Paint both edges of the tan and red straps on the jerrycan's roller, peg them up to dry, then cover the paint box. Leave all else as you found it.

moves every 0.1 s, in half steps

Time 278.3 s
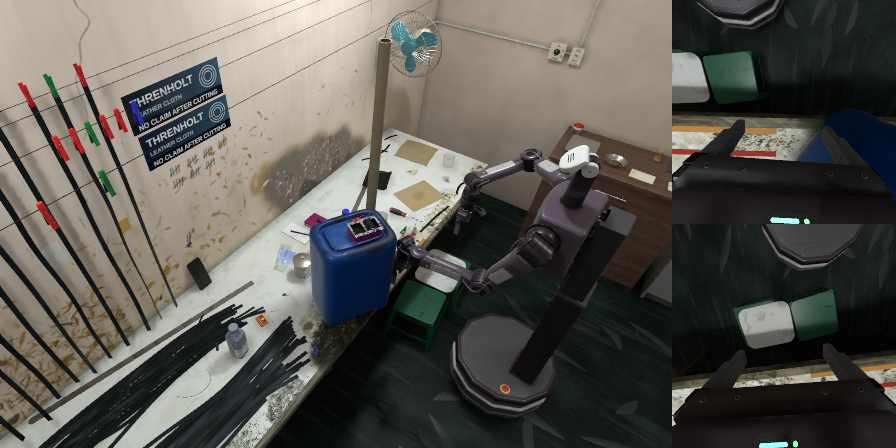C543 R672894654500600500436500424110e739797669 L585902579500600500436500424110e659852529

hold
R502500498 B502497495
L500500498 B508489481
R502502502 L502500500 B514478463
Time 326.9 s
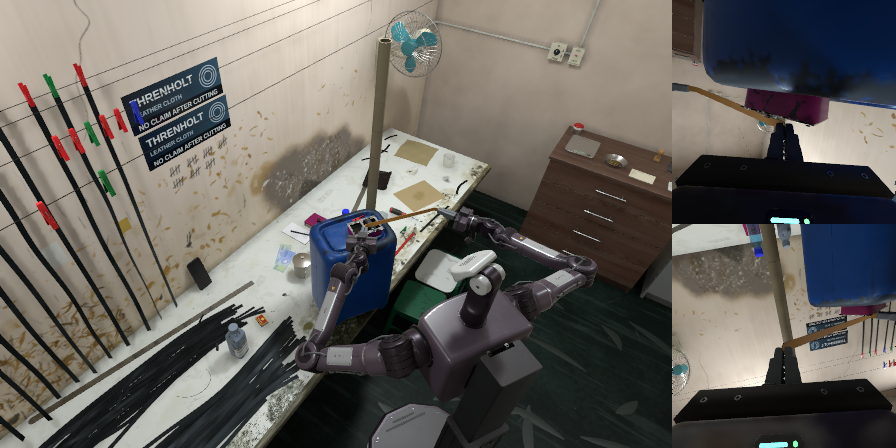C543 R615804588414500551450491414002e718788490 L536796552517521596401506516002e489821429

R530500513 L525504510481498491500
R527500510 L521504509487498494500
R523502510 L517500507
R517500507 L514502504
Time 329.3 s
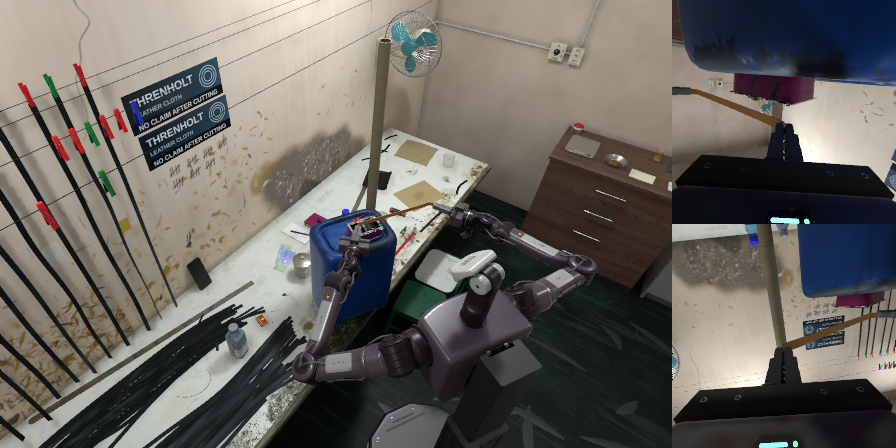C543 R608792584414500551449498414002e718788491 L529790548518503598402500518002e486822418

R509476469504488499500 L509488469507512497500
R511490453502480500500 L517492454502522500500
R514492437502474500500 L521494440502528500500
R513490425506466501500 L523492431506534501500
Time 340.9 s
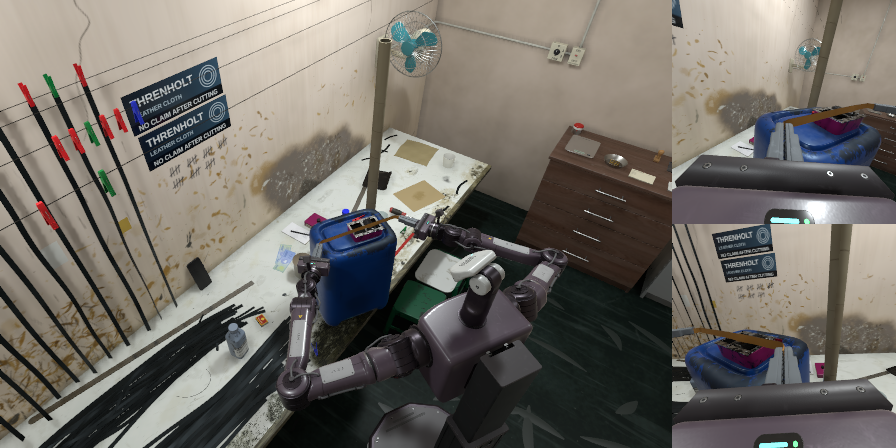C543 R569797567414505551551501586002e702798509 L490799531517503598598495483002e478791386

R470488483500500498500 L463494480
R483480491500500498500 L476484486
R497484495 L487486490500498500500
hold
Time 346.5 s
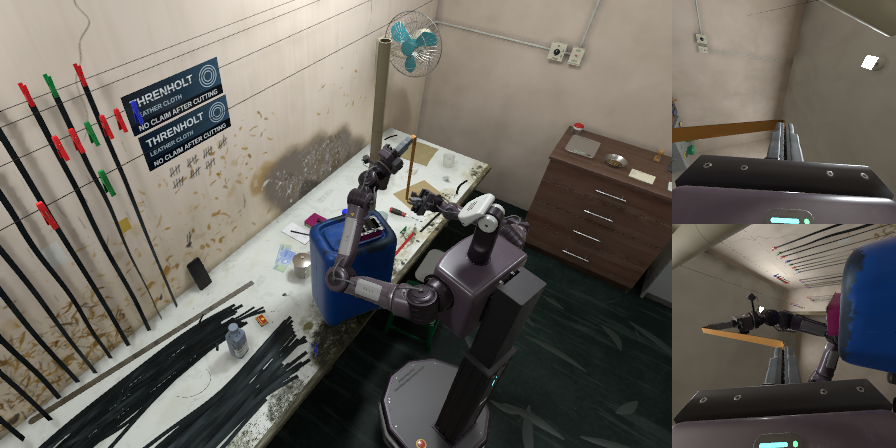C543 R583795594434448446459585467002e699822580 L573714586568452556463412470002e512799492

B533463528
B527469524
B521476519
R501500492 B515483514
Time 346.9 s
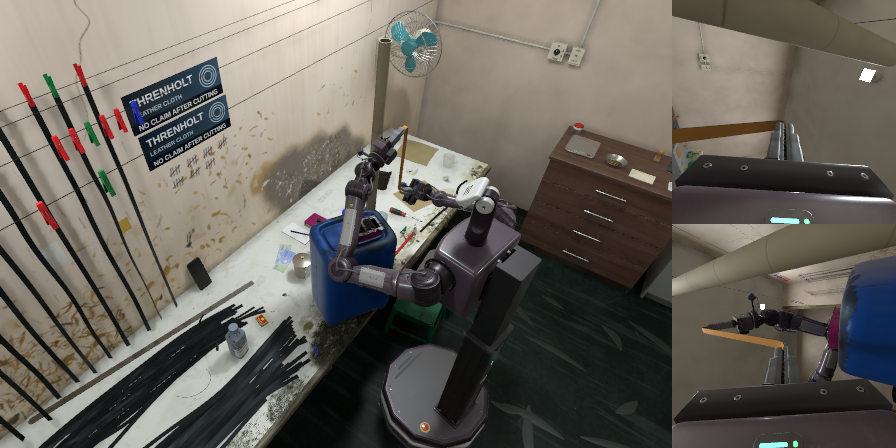C543 R577795610438448441462585464002e694822604 L568714601564453561466412467002e514799502

B508490508
hold
hold
hold
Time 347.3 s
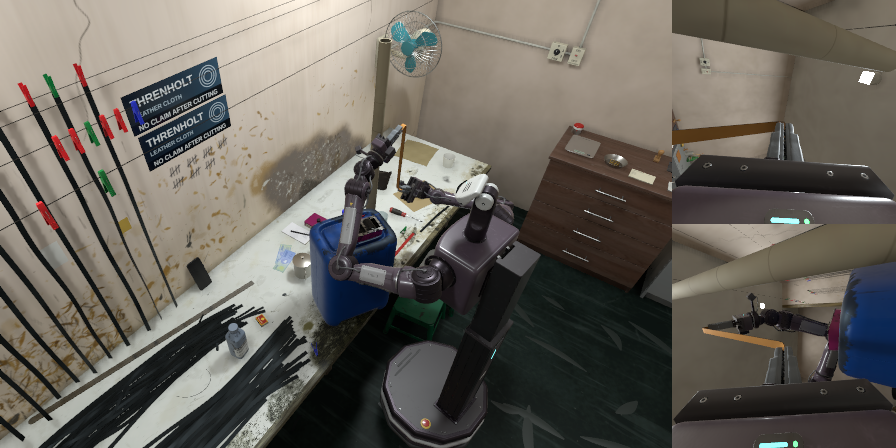C543 R576795611439448440462585464002e693822608 L567714602563452561466412467002e514799503

hold
hold
hold
hold
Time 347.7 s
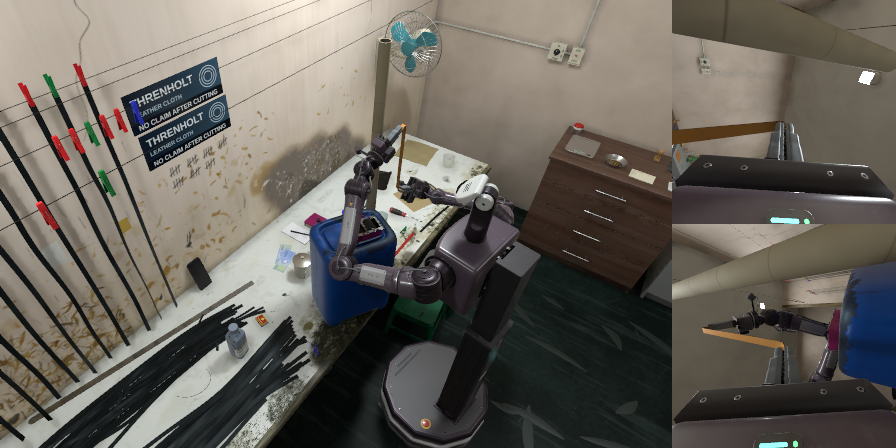C543 R576795611439448440463585464002e692822608 L567714602563452562466412467002e514799503

hold
hold
R500502498500500500536
hold
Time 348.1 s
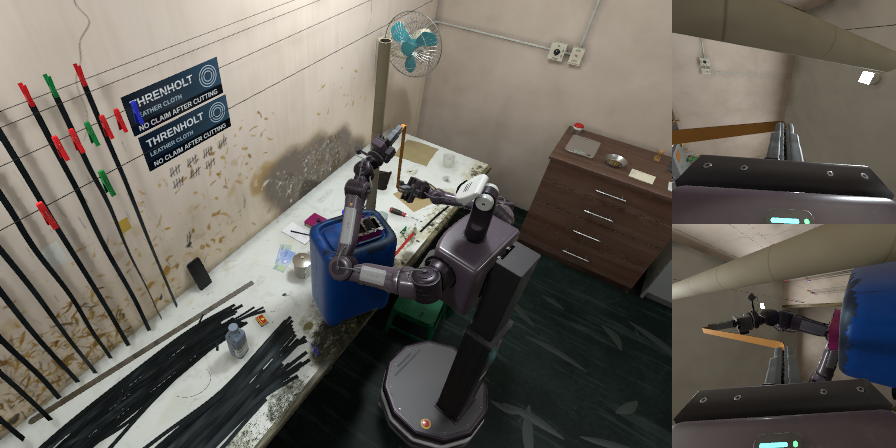C543 R576795611439448440462585464002e692822608 L567714602563452562466412467002e514799503

hold
hold
hold
hold
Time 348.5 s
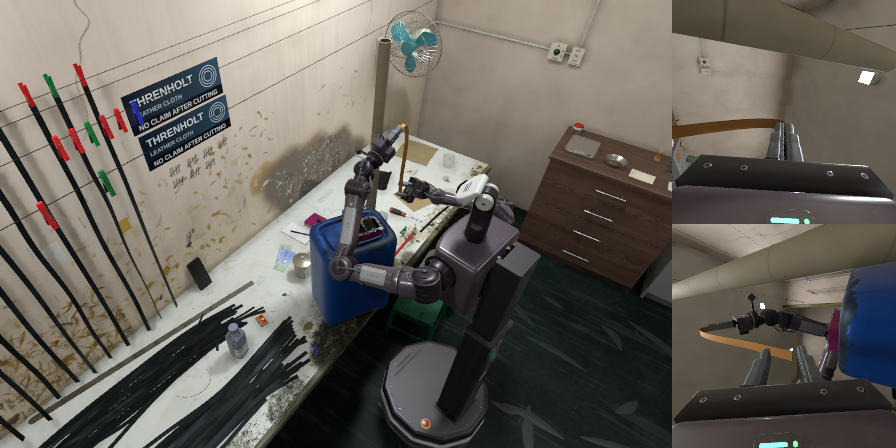C543 R576795611439448440463585464038e692822608 L567714602563452562466412467002e514799503

hold
hold
hold
hold
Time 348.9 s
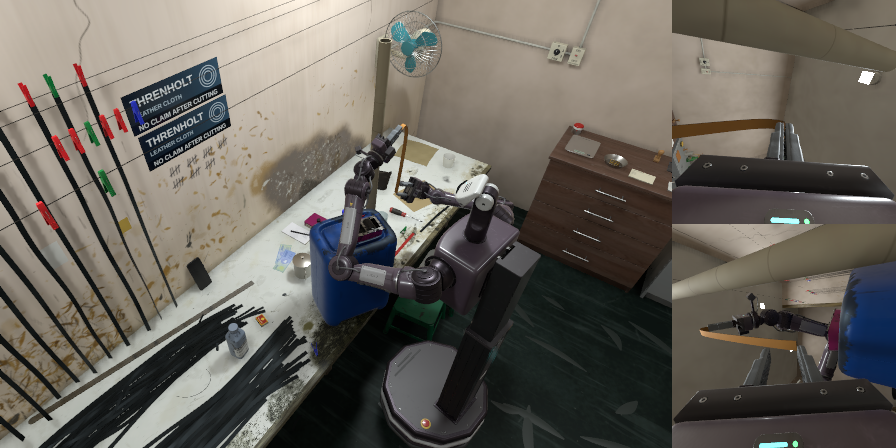C543 R576795611439448440463585464038e692822608 L567714602563452562466412467002e514799503

hold
hold
hold
R520526515
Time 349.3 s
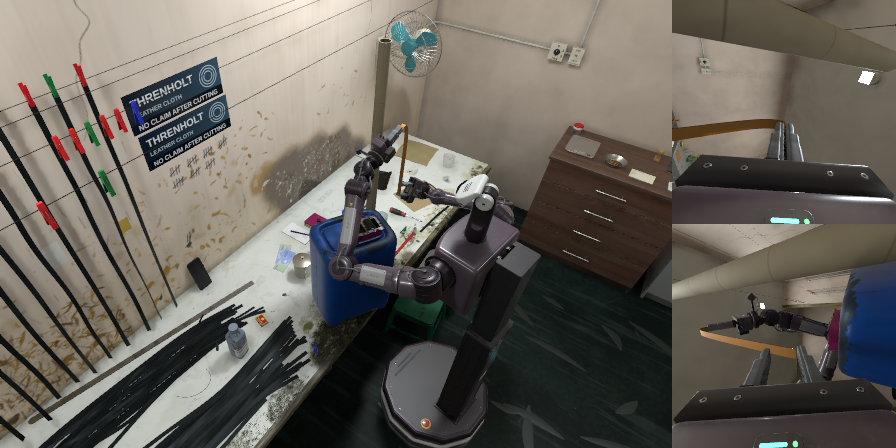C543 R576795611439448440463585464038e692822608 L567714602563452562466412467002e514799503

R534556531500504498500
R526580542500524490500
R511594548499544480500
R507602550504552472500
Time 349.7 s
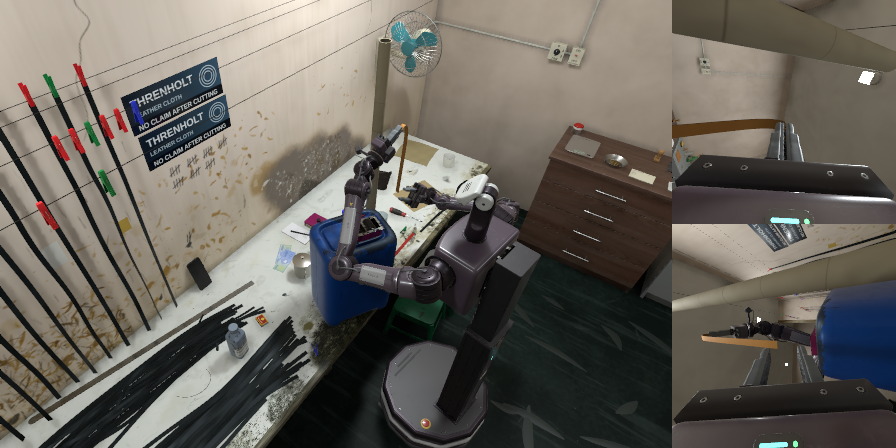C543 R581811621425453453464588470038e700820604 L567714602563452561466412467002e514799503

R506606552509552467500
R506606552511550465500
R507604550516546464500
R509600548520544463500
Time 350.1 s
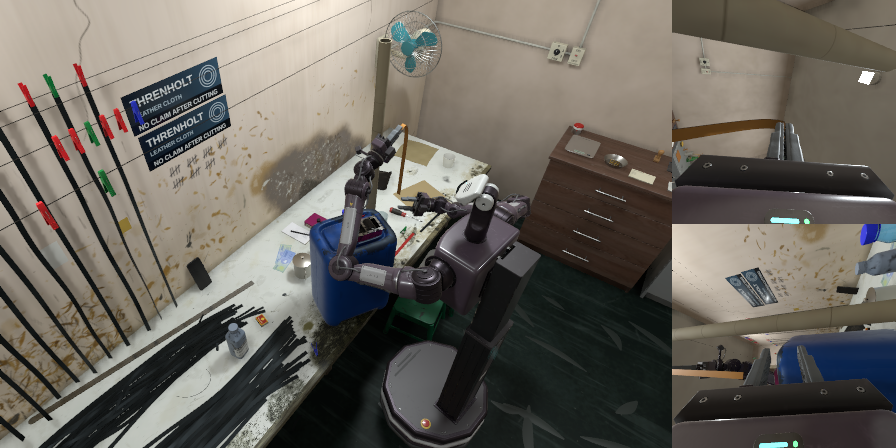C543 R583835632404479483481597489038e708812603 L567714602563452562466412467002e514799503

R509596548522542463500
R511594546522542463500
R513592546524544461500
R515590545524544461500
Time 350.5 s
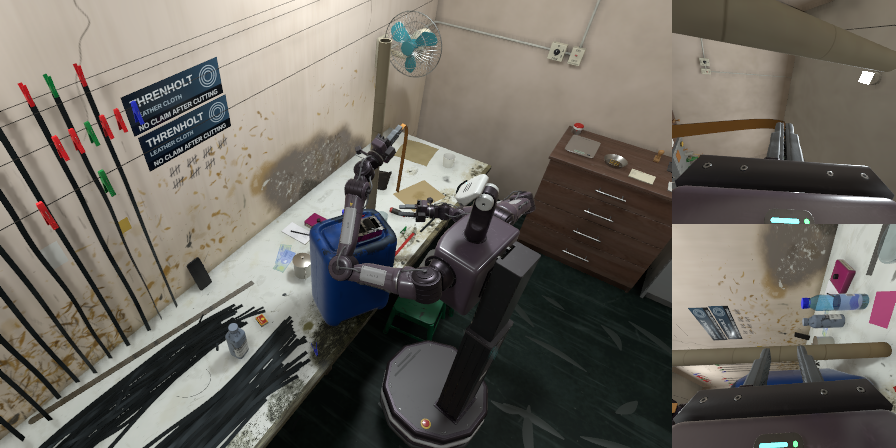C543 R585856643401508514509599508038e710808603 L567714602563452562466412467002e514799503

R515586545522542461500
R515580545520542463500
R518578543518544462500
R520576539516544462500
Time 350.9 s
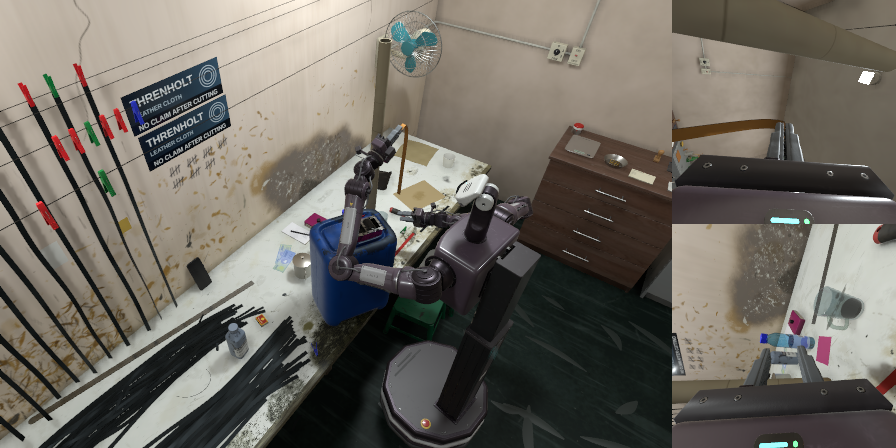C543 R589874654417530547541590515038e708814601 L567714602563452562466412467002e514799503

R520572539512544461500
R523572538506544458500
R523570534498542457500
R522566530490540456500
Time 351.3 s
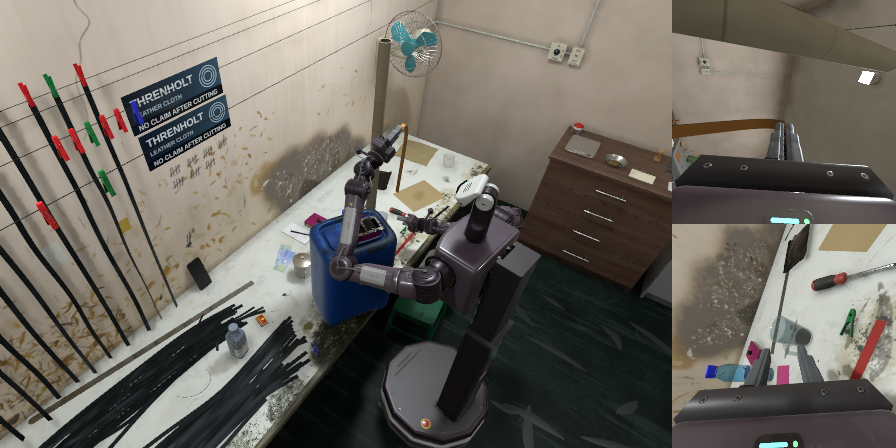C543 R594890662449549571570572501038e700828598 L567714602563452562466412467002e514799503

R522564528485538455500
R523558522479534454500
R522550517473530453500
R523544512468524455500
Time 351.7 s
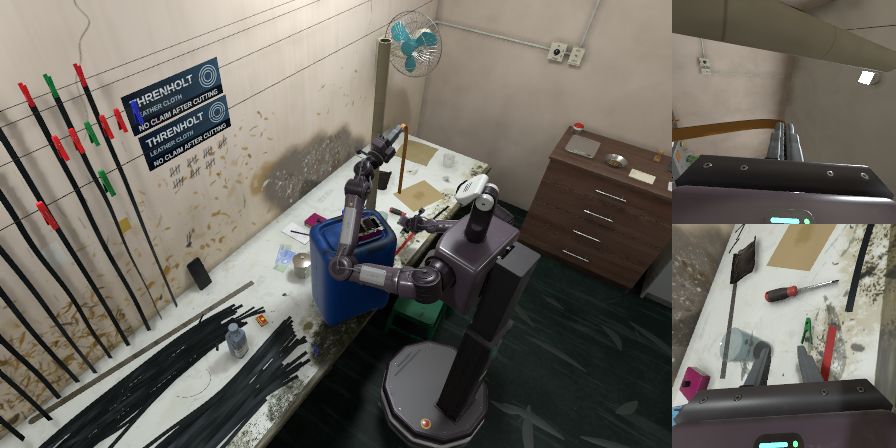C543 R598903668489571569586541471038e685838598 L567714602563452562466412467002e514799503

R521538507466520456500
R516530502469514463500
R510520500474510472500
R506512499486506486500
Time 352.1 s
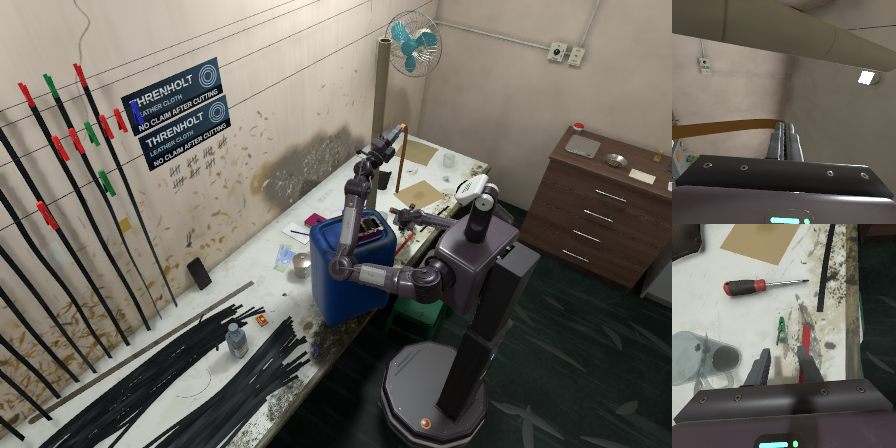C543 R602909669518585550589507455038e667844596 L567714602563452562466412467002e514799503

hold
R502500498500500500500
hold
hold
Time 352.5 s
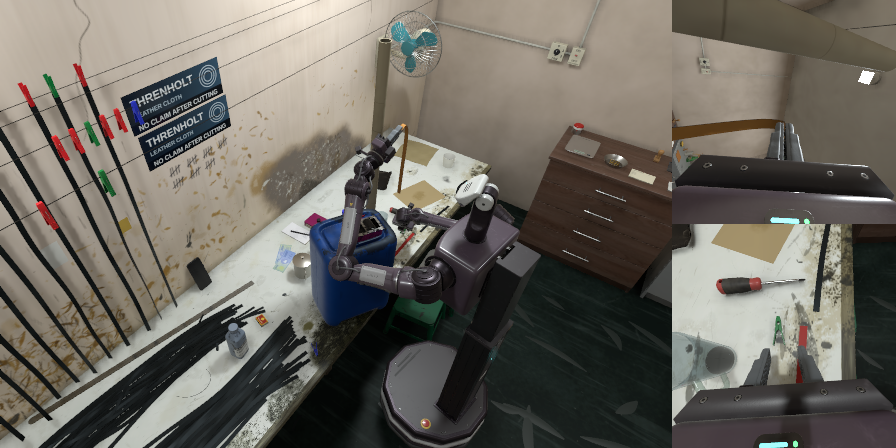C543 R602910669520585548589505455038e666844596 L567714602563452561466412467002e514799503

hold
hold
hold
hold
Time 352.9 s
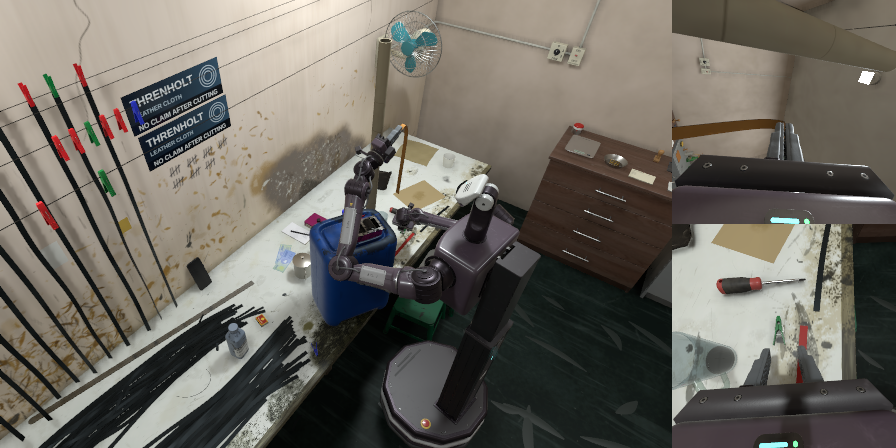C543 R602910669520585549589505455038e666844596 L567714602563452562466412467002e514799503

hold
hold
hold
hold
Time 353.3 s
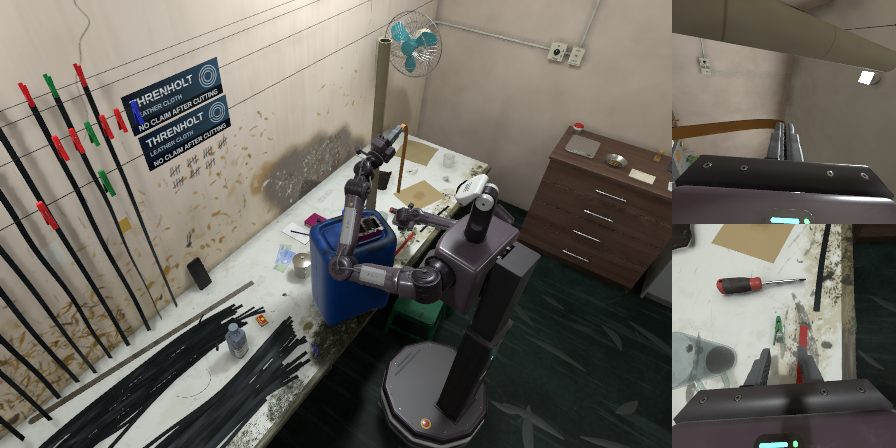C543 R602910669520585549589505455038e666844596 L567714602563452562466412467002e514799503

hold
hold
hold
R501516508500500498500
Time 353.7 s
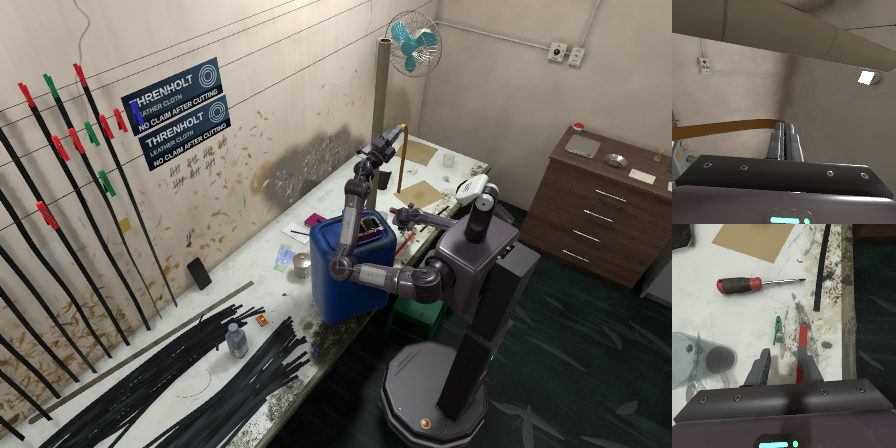C543 R602910669520585549589505455038e666844596 L567714602563452562466412467002e514799503

R500532516498502498500
R499542522499504496500
R498546524499504496500
R500542524499504496500
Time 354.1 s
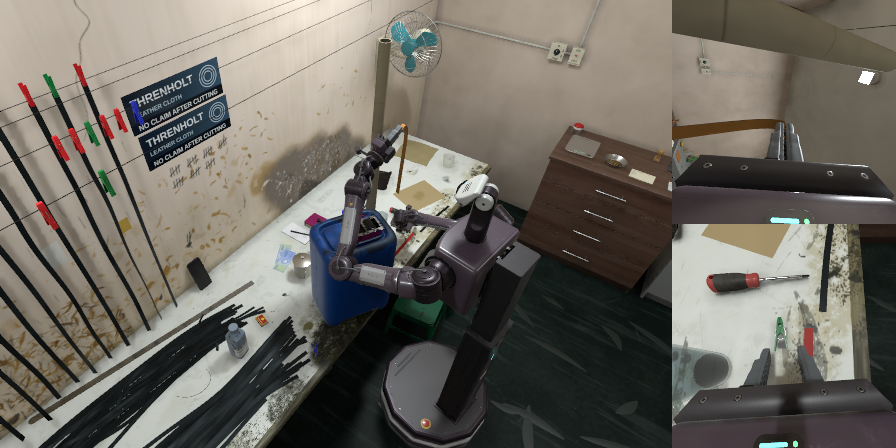C543 R602919674524585547588502452038e658842598 L567714602563452562466412467002e514799503

R499536518498504498500
R502528512
R505522509500500500500
R503516505
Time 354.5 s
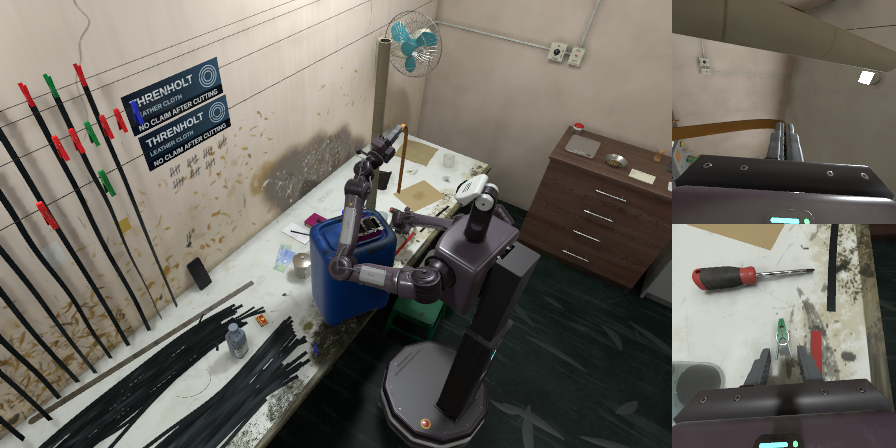C543 R602925677526585546587500451038e650840600 L567714602563452562466412467002e514799503

R502510502
R502506500
hold
hold
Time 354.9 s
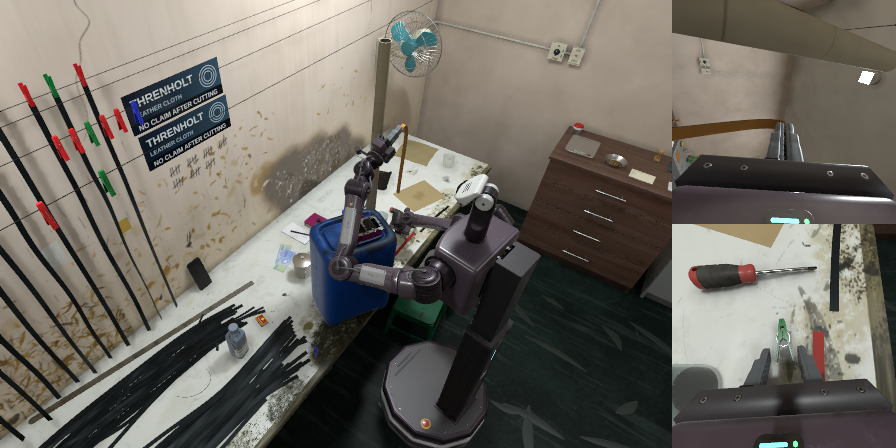C543 R602927678526585546587500451038e649840600 L567714602563452562466412467002e514799503

hold
R502500498500500500470
hold
hold
